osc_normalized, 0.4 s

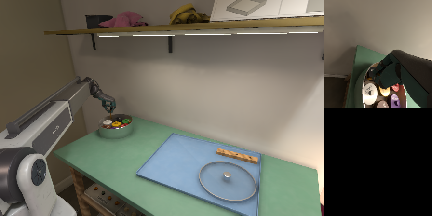R 847 250 111, 0 -2 -100, 70 -71 2, 0, tips 15 39 122, 23 52 120, 6 53 123, -8 29 66, -17 31 59. Base. Camera -137 -440 586, 88 29 -38, 31 -95 -3

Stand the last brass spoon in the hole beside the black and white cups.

[-0.001, -0.001, -0.062, 0.000, 0.000, 0.000, 1.00, 0.000, 0.000, 0.000, 0.000, 0.000, 0.000, 0.000, 0.000, 0.000, 0.000, 0.000, 0.000, 0.000, 0.000, 0.000, 0.000, 0.000, 0.000]
